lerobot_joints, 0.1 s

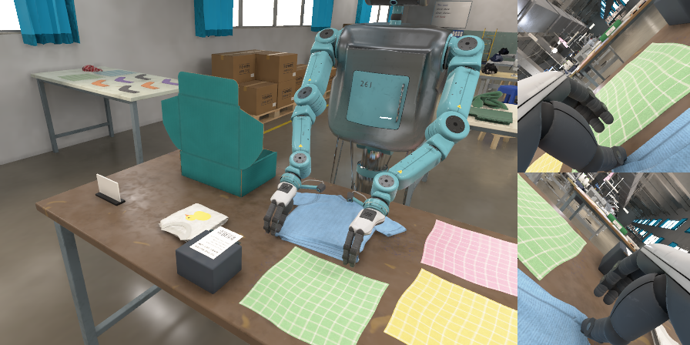R joints 56 -5 -75 20 -25 -22 95, 678 -73 830, 41 0 -91, 91 7 41, 30, tips 15 24 124, 21 69 125, 4 70 125. L joints 51 9 -63 38 -21 -26 84, 678 153 829, 40 0 -91, -91 -2 -40, 30, tips 15 -24 124, 21 -69 125, 4 -69 125. Torso joints 391. Base. Camera 1418 345 1395, -76 -50 -42, -56 83 3
{"right_j1.pos": 56.2, "right_j2.pos": -5.3, "right_j3.pos": -75.1, "right_j4.pos": 19.8, "right_j5.pos": -24.7, "right_j6.pos": -22.2, "right_j7.pos": 94.7, "right_grip.pos": 31, "right_thumb_x.pos": 15.1, "right_thumb_y.pos": 24.4, "right_thumb_z.pos": 124.5, "right_index_x.pos": 20.9, "right_index_y.pos": 69.3, "right_index_z.pos": 125.3, "right_middle_x.pos": 4.0, "right_middle_y.pos": 69.8, "right_middle_z.pos": 125.0, "left_j1.pos": 50.5, "left_j2.pos": 8.8, "left_j3.pos": -63.5, "left_j4.pos": 38.1, "left_j5.pos": -21.4, "left_j6.pos": -26.4, "left_j7.pos": 84.0, "left_grip.pos": 32, "left_thumb_x.pos": 15.0, "left_thumb_y.pos": -23.8, "left_thumb_z.pos": 124.1, "left_index_x.pos": 21.1, "left_index_y.pos": -69.5, "left_index_z.pos": 125.1, "left_middle_x.pos": 4.2, "left_middle_y.pos": -68.8, "left_middle_z.pos": 124.9, "t1.pos": 390.7, "forward.pos": 0.0, "left.pos": 0.0, "turn_left.pos": 0.0}

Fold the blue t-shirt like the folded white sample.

{"right_j1.pos": 53.9, "right_j2.pos": -3.9, "right_j3.pos": -67.5, "right_j4.pos": 23.7, "right_j5.pos": -33.0, "right_j6.pos": -23.0, "right_j7.pos": 94.0, "right_grip.pos": 43, "right_thumb_x.pos": 15.1, "right_thumb_y.pos": 16.4, "right_thumb_z.pos": 124.5, "right_index_x.pos": 20.9, "right_index_y.pos": 77.3, "right_index_z.pos": 125.3, "right_middle_x.pos": 4.0, "right_middle_y.pos": 76.8, "right_middle_z.pos": 125.0, "left_j1.pos": 49.7, "left_j2.pos": 10.1, "left_j3.pos": -63.0, "left_j4.pos": 40.1, "left_j5.pos": -26.7, "left_j6.pos": -25.4, "left_j7.pos": 87.1, "left_grip.pos": 43, "left_thumb_x.pos": 15.0, "left_thumb_y.pos": -16.8, "left_thumb_z.pos": 124.1, "left_index_x.pos": 21.1, "left_index_y.pos": -76.5, "left_index_z.pos": 125.1, "left_middle_x.pos": 4.2, "left_middle_y.pos": -76.8, "left_middle_z.pos": 124.9, "t1.pos": 391.4, "forward.pos": 0.0, "left.pos": -0.2, "turn_left.pos": 0.0}
